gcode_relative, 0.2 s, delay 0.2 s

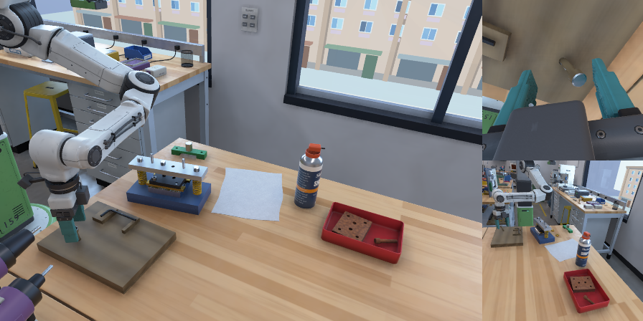R 669 -237 67, -1 0 -100, 52 -86 -1, 66. Base. Camera 1278 -690 667, -31 80 -51, 92 38 4

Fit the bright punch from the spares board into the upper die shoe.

G91 G1 X-0.7 Y-0.3 Z0.4 A0.0 B0.0 C0.0 S23.4
